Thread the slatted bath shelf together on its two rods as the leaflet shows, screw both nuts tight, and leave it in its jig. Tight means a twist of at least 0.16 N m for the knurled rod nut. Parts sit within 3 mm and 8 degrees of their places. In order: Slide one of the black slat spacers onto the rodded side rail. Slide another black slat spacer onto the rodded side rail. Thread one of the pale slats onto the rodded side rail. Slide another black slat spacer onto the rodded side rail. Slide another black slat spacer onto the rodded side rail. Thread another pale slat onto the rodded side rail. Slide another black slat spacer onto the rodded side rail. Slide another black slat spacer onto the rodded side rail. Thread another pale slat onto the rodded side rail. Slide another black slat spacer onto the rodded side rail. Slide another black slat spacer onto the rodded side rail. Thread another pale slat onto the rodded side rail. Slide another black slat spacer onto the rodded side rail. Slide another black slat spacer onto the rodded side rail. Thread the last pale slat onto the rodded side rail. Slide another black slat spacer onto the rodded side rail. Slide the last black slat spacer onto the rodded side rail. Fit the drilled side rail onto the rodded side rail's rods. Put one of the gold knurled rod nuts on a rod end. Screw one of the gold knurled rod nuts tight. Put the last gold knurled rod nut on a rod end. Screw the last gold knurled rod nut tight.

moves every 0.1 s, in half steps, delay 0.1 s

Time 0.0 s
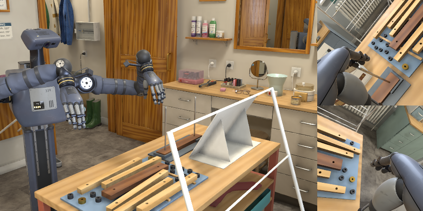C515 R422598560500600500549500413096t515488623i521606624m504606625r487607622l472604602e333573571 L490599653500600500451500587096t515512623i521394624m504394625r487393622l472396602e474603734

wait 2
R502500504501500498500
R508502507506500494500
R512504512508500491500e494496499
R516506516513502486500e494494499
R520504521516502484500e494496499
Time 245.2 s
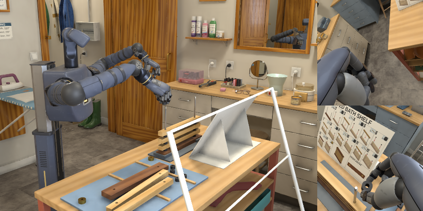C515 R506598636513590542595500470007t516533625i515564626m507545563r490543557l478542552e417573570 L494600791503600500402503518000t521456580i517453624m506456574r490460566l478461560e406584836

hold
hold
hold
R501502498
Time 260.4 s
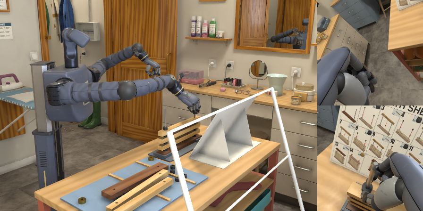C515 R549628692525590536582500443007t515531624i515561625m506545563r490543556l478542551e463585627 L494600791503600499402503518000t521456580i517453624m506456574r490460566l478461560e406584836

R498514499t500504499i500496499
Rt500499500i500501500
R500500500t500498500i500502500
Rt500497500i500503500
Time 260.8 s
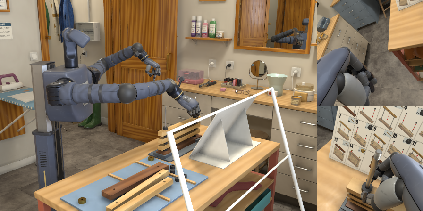C515 R549631692525590536582500443009t515529624i515563626m506545563r490543556l478542551e463586627 L494600791503600499402503518000t521456580i517453624m506456574r490460566l478461560e406584836

Rt500496500i500504500
Rt500493500i499507500m500499505r500498504l500500503
Rt500496500m500499504l500499503
Ri500504500m500498508r500498507l501498506
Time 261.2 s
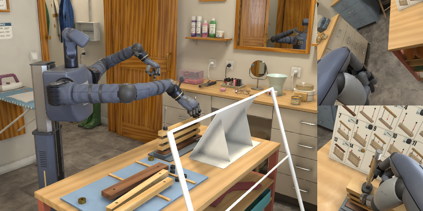C515 R549631692525590536582500443017t515524624i515568626m506544565r490542558l478541552e463586627 L494600791503600499402503518000t521456580i517453624m506456574r490460566l478461560e406584836

Rm500498504r500500504l500499504
R499496497m500498504r500500504l500500503
R491484488m500500502r500500502l500500502e496486484
R483472474r500500502e491478467
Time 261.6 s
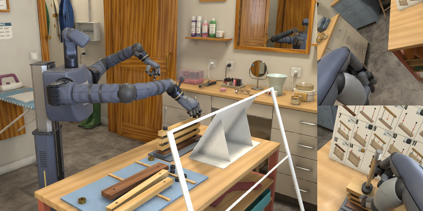C515 R549631692525590536582500443018t515523624i515571626m506541571r490541563l478540557e463585626 L494600791503600499402503518000t521456580i517453624m506456574r490460566l478461560e406584836

R478466466m500501502r500500502e488472461
R479466469l500500501e487476462
R487478483r500499501e491488476
R496492495m500501501
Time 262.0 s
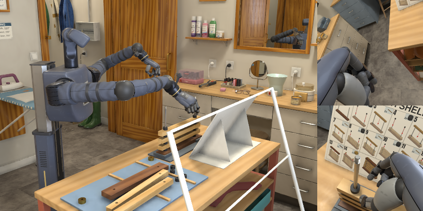C515 R545624685525590536582500443018t515523624i515571626m506542573r490541565l478540559e461580619 L494600791503600499402503518000t521456580i517453624m506456574r490460566l478461560e406584836

Rm500501501l501499501
hold
hold
Rt500496501i500505501m499500505
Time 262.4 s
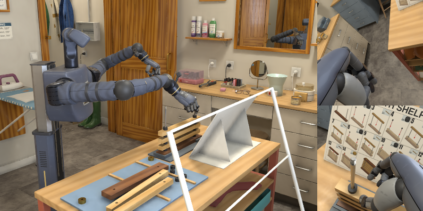C515 R545624685525590536582500443019t515523624i515571626m506543574r490540566l479539560e461580619 L494600791503600499402503518000t521456580i517453624m506456574r490460566l478461560e406584836

Rt500486502i501516502m499505523
Rt500474501i504523501m498527544
Rt501472498i506525498m498552544
Rt501478497i506519497m498551528
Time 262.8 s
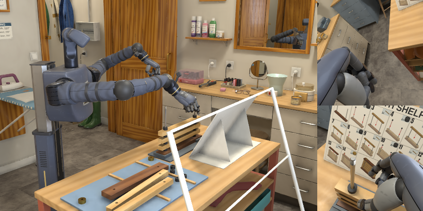C515 R545624685525590536582500443054t514504626i518590628m504556609r490540566l479539560e461580619 L494600791503600499402503518000t521456580i517453624m506456574r490460566l478461560e406584836

Ri505512497m503538508
Rm503519500
hold
hold
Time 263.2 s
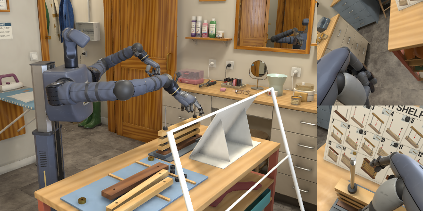C515 R544624685525590536582500443096t515488623i524606624m506606625r490540566l479539560e461580619 L494600791503600499402503518000t521456580i517453624m506456574r490460566l478461560e406584836

R493484492t500512501i500489501m500492500
R483466481t500516501i500484501m500488500
R474446469t500515501i500486501m500488500
R468434460t500512500i500488500m500488500
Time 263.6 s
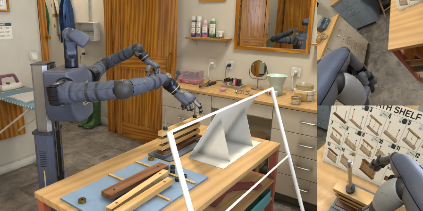C515 R542619683525590536582500443079t515501624i524593625m506597625r490540566l479539560e459577615 L494600791503600499402503518000t521456580i517453624m506456574r490460566l478461560e406584836

R461416452t499514500i500488500m500488500e471456451
R453410442t500514500i500489500m500488500e462452443
R440420428496500502500t500512500i500488500m500488500e453458433
R428442417494500506500t500508500i500495500m500488500e443470423
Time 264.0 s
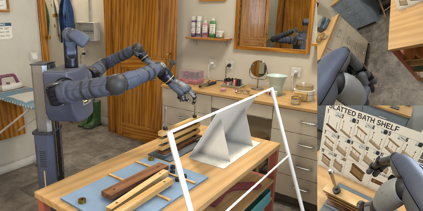C515 R533602672525590536582500443050t515516624i524579625m506583625r490540566l479539560e451569602 L494601791503600499402503518000t521456580i517453624m506456574r490460566l478461560e406585836

R420468407492500507500t500502500i500495500m500495500
R417490403491502508500t500502500i500496500m500495500
R416500402489502510500i500497500m500499500
R418502402488502509500i500498500m500497500e424502428
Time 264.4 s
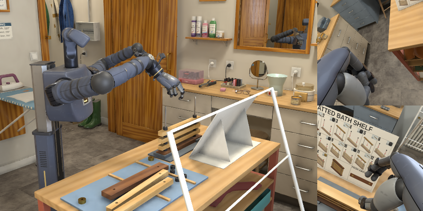C515 R516596652522593530581500442037t515521625i524572626m506574625r490540566l479539560e437567585 L494600791503600499402503518000t521456580i517453624m506456574r490460566l478461560e406584836

R423506397488502509500t500504499i500497499m500498499l500500499e417506431
R433516392489502510500t500501500i500499500m500499500l500501500e418516438
R451532386489500510500l500501500
R468542384488502509500i500501500l500500501
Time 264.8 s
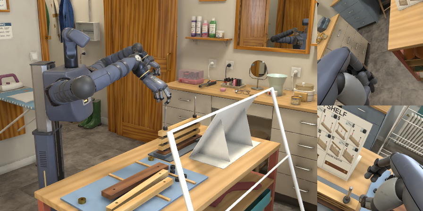C515 R501598630517596522581500441032t515523624i524570625m506572625r490540566l479539559e419571571 L493600791503600499402503518000t521456580i517453624m506456574r490460566l478461560e406584836

R478548383487502511500t500499500i500501500
R482550383488502509500l500499500
R482552383488502509500e434526473
R482550383489502507500
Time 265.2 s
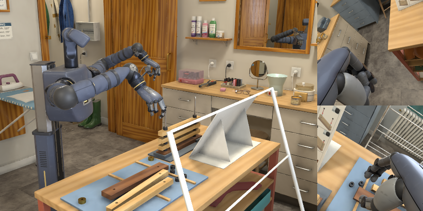C515 R496609604510598514580500440034t515522624i524571625m506572625r490540566l478539560e405578564 L494600791503600499402503518000t521456580i517453624m506456574r490460566l478461560e406585836

R482548383489502507500
R482550383491502508500
R482550383489502507500
R482550383489504507500
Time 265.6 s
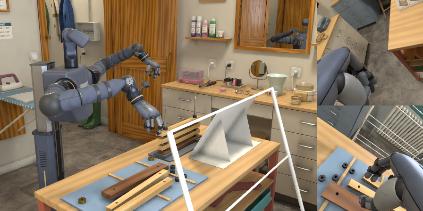C515 R492619579504600506579500439034t515522624i524571625m506572625r490540566l478539560e394584561 L494600791503600499402503518000t521456580i517453624m506456574r490460566l478461560e406585836

R482552383488504509500
R482550383489502507500
R482550383489502507500e478506499
R481552385489502507500
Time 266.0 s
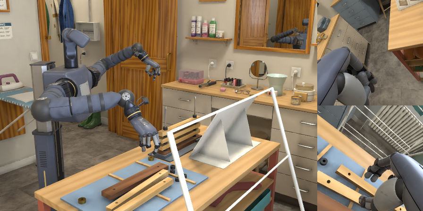C515 R488630554498600498578500438034t515522624i524571625m506572625r490540566l478539560e389587560 L494600791503600499402503518000t521456580i517453624m506456574r490460566l478461560e406585836

R485558394489502507500
R486566409489502507500
R492570438
R496570467
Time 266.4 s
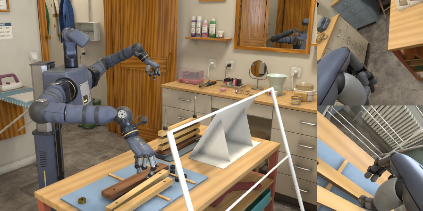C515 R485643532492599491577500437034t515522624i524571625m506572625r490540566l478539560e389589560 L494600791503600500402503518000t521456580i517453624m506456574r490460566l478461560e406584836

R500556488
R501538498
R501520503
hold
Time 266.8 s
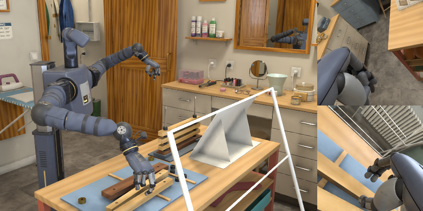C515 R485654529493599491577500437034t515522624i524571625m506572625r490540566l478539560e391590560 L494600791503600500402503518000t521456580i517453624m506456574r490460566l478461560e406584836

hold
hold
hold
R498514499499502502500
R497528498
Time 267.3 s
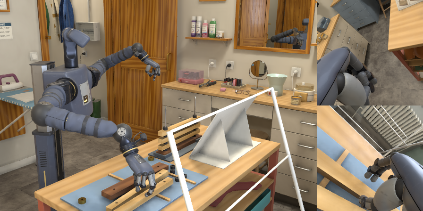C515 R485654530493599491577500437034t515522624i524571625m506572625r490540566l478539560e391591560 L494600791503600500402503518000t521456580i517453624m506456574r490460566l478461560e406584836

R498528499499502502500
R498518499
R500508500
R501502498
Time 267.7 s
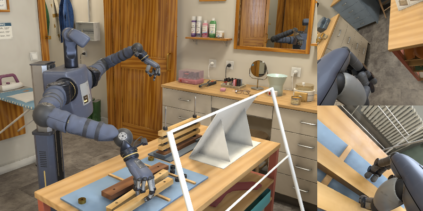C515 R484659529491599490576500436034t515522624i524571625m506572625r490540566l478539560e392591561 L494600791503600500402503518000t521456580i517453624m506456574r490460566l478461560e406584836

R505500496
R507500495
R508500493
R508498493
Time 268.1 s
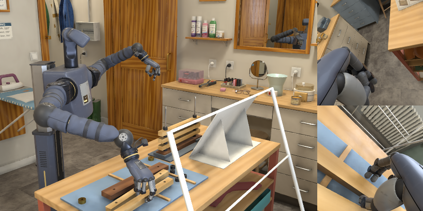C515 R485660529491599490576500436035t515522624i524571625m506572625r490540566l478539560e393592561 L494600791503600499402503518000t521456580i517453624m506456574r490460566l478461560e406584836

hold
Rt500501500
hold
hold
R499498502
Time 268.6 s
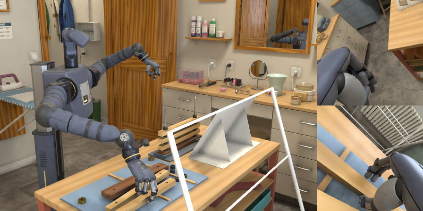C515 R486659528491599490577500436034t515522624i524571625m506572625r490540566l478539560e394592561 L494600791503600500402503518000t521456580i517453624m506456574r490460566l478461560e406584836

hold
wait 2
R497498501500502500500
R497496501500506500500
R497500501
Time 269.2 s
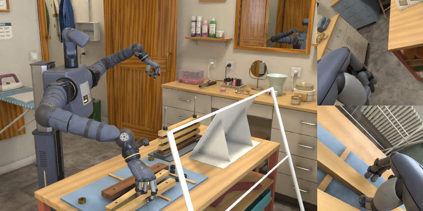C515 R486659528491599490576500435034t515522624i524571625m506572625r490540566l478539560e394591561 L494600791503600500402503518000t521456580i517453624m506456574r490460566l478461560e406584836

R499508502
R499510502
hold
hold
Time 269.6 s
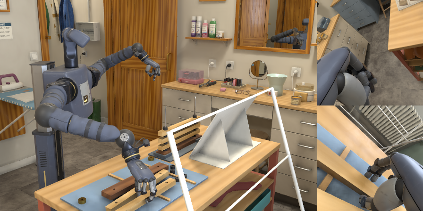C515 R486660528491599490575500434034t515522624i524571625m506572625r490540566l478539560e394592561 L494600791503600500402503518000t521456580i517453624m506456574r490460566l478461560e406584836

R500500500t500504500i500496500m500496500
Rt500505500i500495500m500495500
Ri500495500m500495500
Rt500499500i500495500m500495500
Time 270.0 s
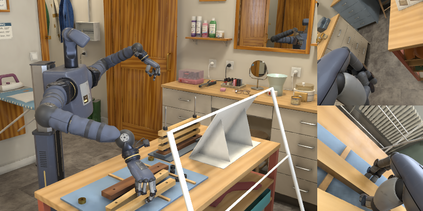C515 R486660528491599490575500434026t515526625i524567625m506567625r490540566l478539560e394592561 L494600791503600499402503518000t521456580i517453624m506456574r490460566l478461560e406584836

Rt500499500i500499500m500495500
Rt500506499i500498499m500498499
Rt502519495i499494498m500495497r500501498l501501498
Rt503529490i498488496m499490495r500500497
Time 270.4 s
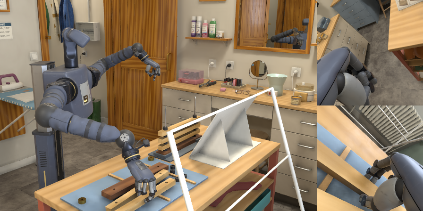C515 R486660528491599490575500434024t515527624i524566625m507566625r490540565l479539559e394592561 L494600791503600500402503518000t521456580i517453624m506456574r490460566l478461560e406584836

R500498500t503528490i498487496m499488495r500500497l501501497
R500486500i498486496m499487495r500500497
R500470500r500500497l500500498
R501450503r500500497l500500498e492484498
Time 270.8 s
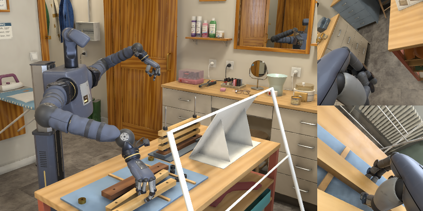C515 R486658528491599490575500434022t515528624i523566625m506566625r490540562l479540556e393591561 L494600791503600500402503518000t521456580i517453624m506456574r490460566l478461560e406584836

R499434509r500500497l500500498
R499422525
R497418545r500501497l500501498
R497420565
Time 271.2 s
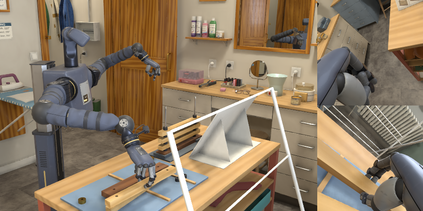C515 R485642533492599490575500434022t515528624i523566625m506566625r490540559l479540554e390588560 L494600791503600500402503518000t521456580i517453624m506456574r490460566l478461560e406583836

R497428581499498502500
R497432589r500501499l500501498
R496434590499498502500
R496434590
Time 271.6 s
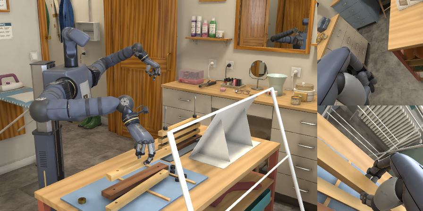C515 R484628551491599489576499435022t515528624i523566625m506566625r490542557l478542552e390586560 L494600791503600500402503518000t521456580i517453624m506456574r490460566l478461560e406583836

R496434590t502526491r499501499e520476505
R497432589499498502500
R497432589
R496434590
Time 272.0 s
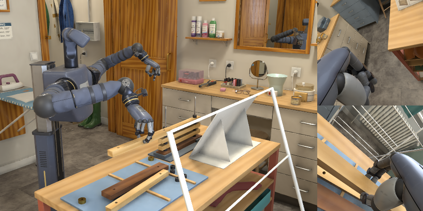C515 R483614569491599488576499435022t515528624i523566625m506566625r490542556l478542551e395581561 L494600791503600500402503518000t521456580i517453624m506456574r490460566l478461560e406584836

R496436590502498501500
R501438593
R511444597501498503500e562454525
R523454599
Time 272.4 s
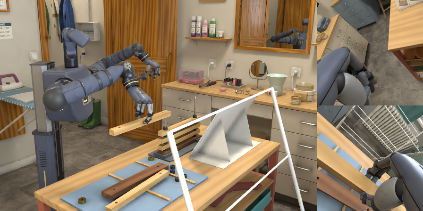C515 R483601589491599488577500436022t515528624i523566625m506566625r490542556l478542551e405574565 L494600791503600500402503518000t521456580i517453624m506456574r490460566l478461560e406584836

R535466599
R548480597
R557490593e583464556
R561498591e575456562
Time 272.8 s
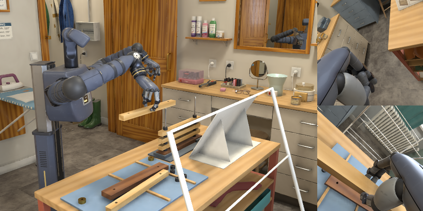C515 R493596609490599488577500436022t515528624i523566625m506566625r490542556l478542551e423566575 L494600791503600500402503518000t521456580i517453624m506456574r490460566l478461560e406584836

R562500589e572460567
R562500589e572472572
R563502590e571484576
R564502588e568488581
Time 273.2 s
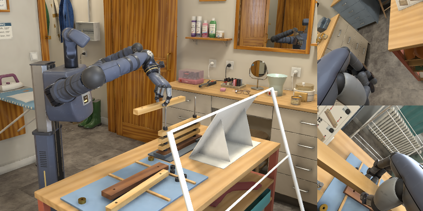C515 R506596628490599488577500436022t515528624i523566625m506566625r490542556l478542551e438559590 L494600791503600500402503518000t521456580i517453624m506456574r490460566l478461560e406585836

R563500587
R562502589
R562502589
R561500586
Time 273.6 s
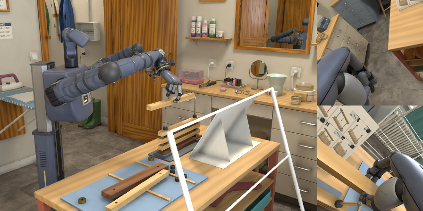C515 R520597647489599488577501436022t515528624i523566625m506566625r490542556l478542551e451559610 L494600791503600500402503518000t521456580i517453624m506456574r490460566l478461560e406584836

R557500582
R549500570e527498590
R538500557e518500576
R528498539
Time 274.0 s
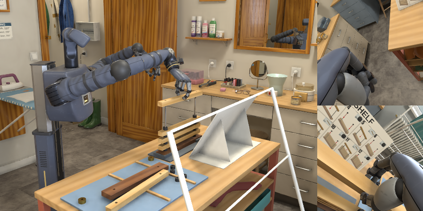C515 R530597663489599488577501436022t515528624i523566625m506566625r490542556l478542551e458559629 L494600791503600500402503518000t521456580i517453624m506456574r490460566l478461560e406584836

R519500527
R511500513
hold
R499498497
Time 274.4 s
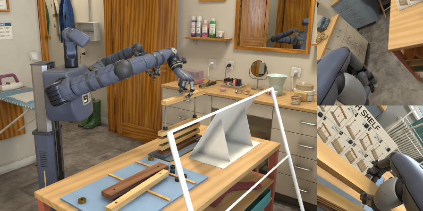C515 R533597667490599488577500436022t515528624i523566625m506566625r490542556l478542551e459560635 L494600791503600500402503518000t521456580i517453624m506456574r490460566l478461560e406584836

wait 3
R500498500
hold
R498496499
hold
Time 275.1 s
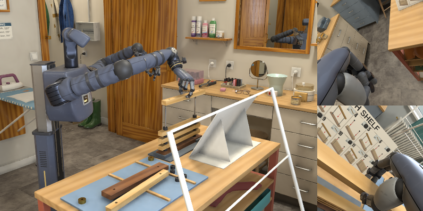C515 R533597667490599488577500436022t515528624i523566625m506566625r490542556l478542551e459560634 L494600791503600499402503518000t521456580i517453624m506456574r490460566l478461560e406584836

hold
R500500500
R492504502
R477510503501498498500
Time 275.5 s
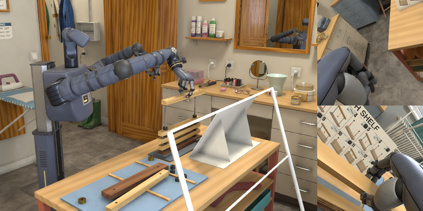C515 R533597666490599488577500436022t515528624i523566625m506566625r490542556l478542551e459560634 L494600791503600499402503518000t521456580i517453624m506456574r490460566l478461560e406584836

R473512503502496497500
R481508501
R492506502
R499506502
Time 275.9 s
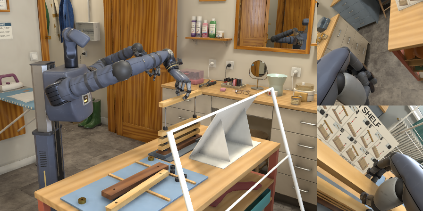C515 R529599667492599489578499438022t515528624i523566625m506566625r490542556l478542551e458561629 L494600791503600500402503518000t521456580i517453624m506456574r490460566l478461560e406584836

R501506503
R500506500
R498506499t501526491i499485495r500501500
R498508499
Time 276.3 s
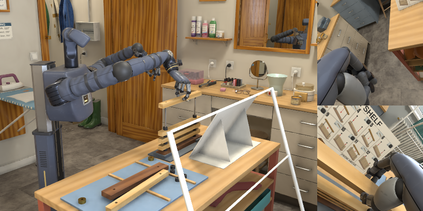C515 R529601667492599489578499438022t515528624i523566625m506566625r490542556l478542551e458561629 L494600791503600499402503518000t521456580i517453624m506456574r490460566l478461560e406584836

hold
R500502500
hold
hold
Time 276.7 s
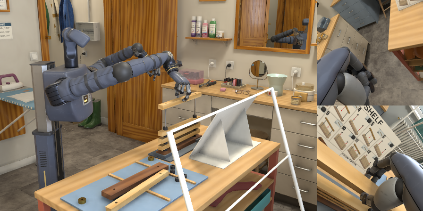C515 R529602667492599489578499438022t515528624i524565625m506565625r490543556l478542551e458562629 L494600791503600499402503518000t521456580i517453624m506456574r490460566l478461560e406584836

R498502499
R498506499
R500506500
R500506500
R500506500
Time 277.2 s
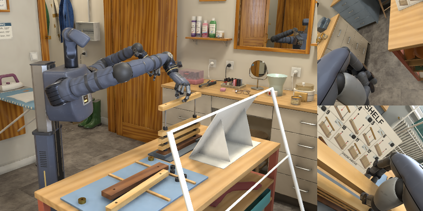C515 R529603667492599489578500438022t515528624i524565625m506565625r490543556l478542551e459563628 L494600791503600499402503518000t521456580i517453624m506456574r490460566l478461560e406584836

R500508500
R500510500
R500512500502500501500
R501512498
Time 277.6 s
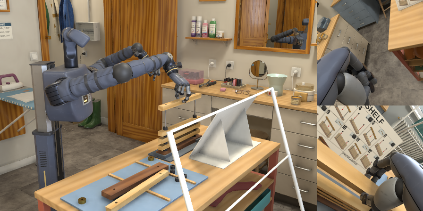C515 R529604667492599489578499437022t515528624i524565625m506565625r490543556l478542551e459563628 L493600791503600499402503518000t521456580i517453624m506456574r490460566l478461560e406584836

hold
R500512500
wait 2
R500508500500500500500
R500502500
R501498498503500499500
R498494499
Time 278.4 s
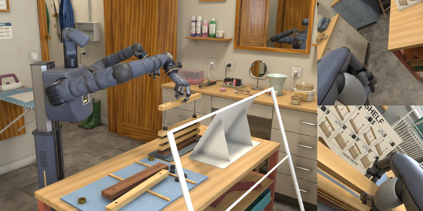C515 R529603667492599490578499437022t514528624i524565625m506565625r490543556l478542551e459563628 L494600791503600499402503518000t521456580i517453624m506456574r490460566l478461560e406584836

R498494499
hold
Rt503527490
hold
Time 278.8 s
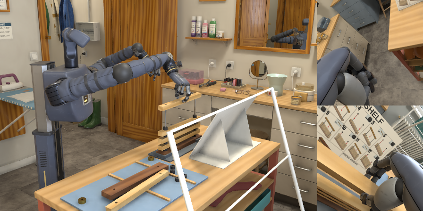C515 R529603667493599491578500437022t514528624i524565625m506565625r490543556l478542551e459563627 L494600791503600499402503518000t521456580i517453624m506456574r490460566l478461560e406584836

hold
R500500500
R499502502
R497504501
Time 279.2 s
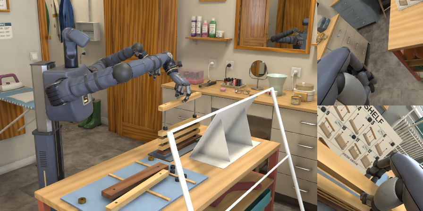C515 R529603667493599491578500437022t515528624i524565625m506565625r490543556l478542551e459563627 L494600791503600499402503518000t521456580i517453624m506456574r490460566l478461560e406584836

R497504501
R499502502
R502500501
R503500499
